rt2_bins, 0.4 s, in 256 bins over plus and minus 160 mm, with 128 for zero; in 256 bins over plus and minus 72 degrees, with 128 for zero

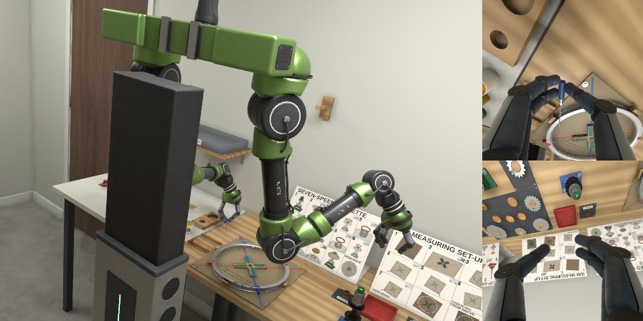R 455 -516 354, 37 -4 -93, 10 99 0, 38, tips 0 -28 145, 12 27 147, -12 27 147. L 611 226 80, -1 0 -100, 54 -84 0, 5, tips 0 11 145, 12 -12 147, -12 -12 147. Base. Camera -752 -694 914, 79 52 -31, 59 -80 16

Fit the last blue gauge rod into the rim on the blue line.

0 128 128 128 128 128 128 177 128 128 128 128 128 128 128 128 128 148 126 130 128 127 170 255 128 128 128 128 128 128 128 128 128 128 128 128
